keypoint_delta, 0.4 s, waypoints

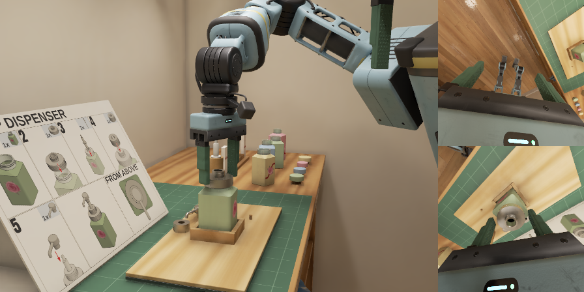R 1 211 814, 0 100 0, -67 0 -74, 71. L 220 -7 476, 0 100 0, -42 0 91, 110. Base. Camera 349, 0 19 98, 100 0 0

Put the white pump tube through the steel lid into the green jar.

R497441527467500482536501524 L500500500 B500500500
